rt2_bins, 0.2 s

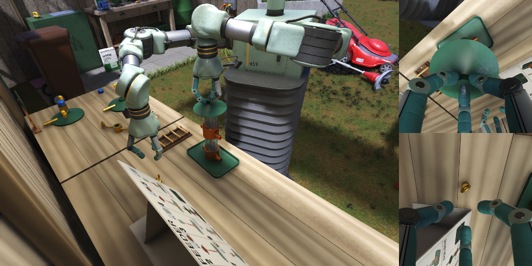R 596 -224 160, 0 0 -100, -70 71 0, 40, tips 0 -28 146, 24 14 147, -24 14 147. L 394 -102 273, 0 0 -100, 46 89 0, 17, tips 0 14 146, 15 -10 146, -15 -11 146. Base. Camera 1000 211 663, -68 -41 -61, -47 88 -7

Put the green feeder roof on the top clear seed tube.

0 128 128 128 128 128 128 183 128 128 128 128 128 128 128 128 128 128 128 128 128 128 128 251 128 128 128 128 128 128 128 128 128 128 128 128
